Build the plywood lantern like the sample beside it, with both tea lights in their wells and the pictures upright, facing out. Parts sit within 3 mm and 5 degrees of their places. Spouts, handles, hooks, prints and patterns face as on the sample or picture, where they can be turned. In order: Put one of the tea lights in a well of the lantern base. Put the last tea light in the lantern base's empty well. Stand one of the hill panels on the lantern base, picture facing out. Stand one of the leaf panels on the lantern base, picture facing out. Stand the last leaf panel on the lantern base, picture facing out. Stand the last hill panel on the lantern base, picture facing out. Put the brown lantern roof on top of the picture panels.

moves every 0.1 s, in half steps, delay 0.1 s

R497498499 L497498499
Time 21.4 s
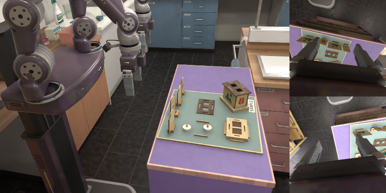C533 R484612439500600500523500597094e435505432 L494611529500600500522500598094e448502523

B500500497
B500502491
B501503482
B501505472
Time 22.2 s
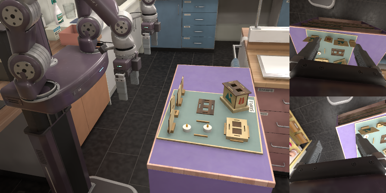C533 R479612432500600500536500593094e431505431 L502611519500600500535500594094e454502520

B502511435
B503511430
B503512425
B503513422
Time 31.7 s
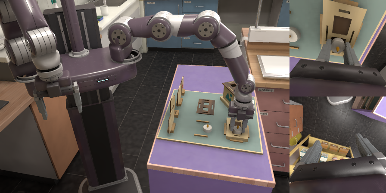C533 R429612405500600500596500527094e400505443 L589684456500600500596500472036e550570469

hold
L498498501499500498510
hold
hold
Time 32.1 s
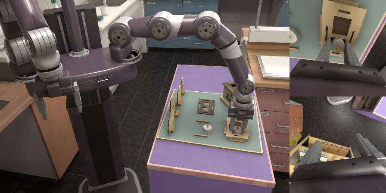C533 R429612405500600500596500527094e400505443 L590684456500600500596500472046e550570469

hold
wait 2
L496480502
L494460502
L477438507
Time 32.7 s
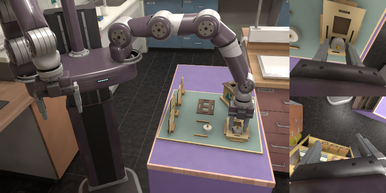C533 R429612405500600500596500527094e400505443 L589681456501600500596499472046e550569469

L452430515501500502503
L420456527
L393492535
L390512537
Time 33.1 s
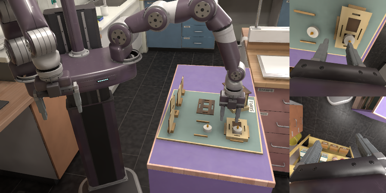C533 R429612405500600500596500527094e400505443 L577671460501600500596500472049e546554470

L403518532501500502503
L433522521
L464520513
L483512507
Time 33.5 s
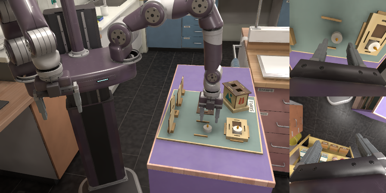C533 R429612405500600500596500527094e400505443 L560675465500600501596500472052e544550470

hold
hold
hold
L502508499
L506520498498502501500
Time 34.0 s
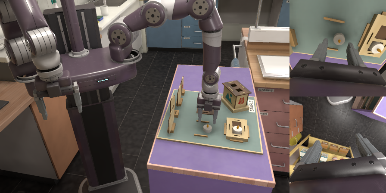C533 R429612405500600500596500527094e400505443 L558677466500600501596501472052e545552470

L506534498
L500542500
L498536501
L498524501
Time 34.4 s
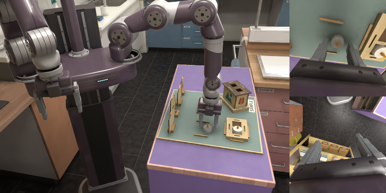C533 R429612405500600500596500527094e400505443 L560684465499600500596501471052e547559470

L496510502
hold
hold
L498498501499500498482
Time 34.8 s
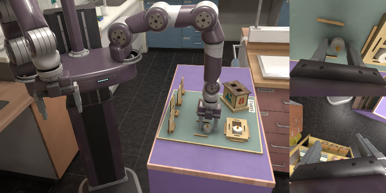C533 R429612405500600500596500527094e400505443 L559688465499600500596501471052e548562470

hold
hold
L499496503500500500497
hold
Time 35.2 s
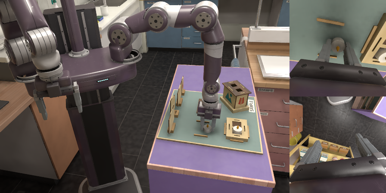C533 R429612405500600500596500527094e400505443 L559688465500600500596500471036e548562470

L498498501
hold
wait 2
L498480501
L505462502
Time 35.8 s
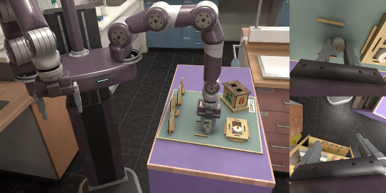C533 R429612405500600500596500527094e400505443 L560688465500600500596500471036e548562470

L534450503
L565448506
L596458506502500499500
L615474506
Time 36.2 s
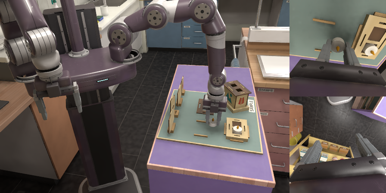C533 R429612405500600500596500527094e400505443 L565680465500600500596500471036e547555472

L608496505
L588516505
L551526503
L517528504
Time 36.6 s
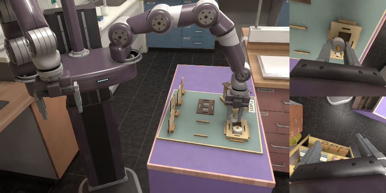C533 R429612405500600500596500527094e400505443 L590677467499600500596501471036e550563476

L501518502
L498506501
hold
hold
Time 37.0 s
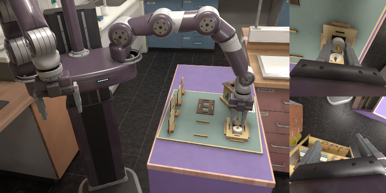C533 R429612405500600500596500527094e400505443 L592681467500600500596500471036e551568476

hold
L498502501
L498506501
L498506501
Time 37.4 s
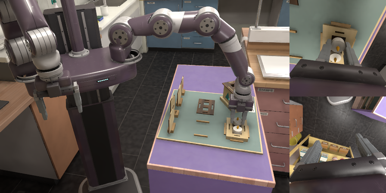C533 R429612405500600500596500527094e400505443 L593682467500600500596500471036e551569476

L498504501
L496504502
L496506502
hold
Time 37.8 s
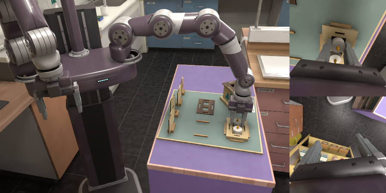C533 R429612405500600500596500527094e400505443 L593684467500600500596500471036e552570476

L498500501
hold
hold
L499500503500500500510
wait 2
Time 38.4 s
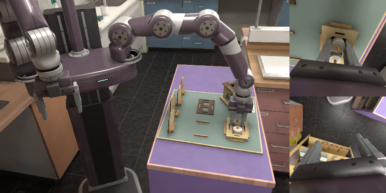C533 R429612405500600500596500527094e400505443 L593684467500600500596500471036e552571476

L498496501
hold
hold
hold
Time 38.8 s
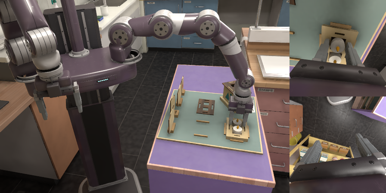C533 R429612405500600500596500527094e400505443 L593684467500600500596500471046e552571476

hold
L498482501
L492462501500500500497
L469444504
L441438505
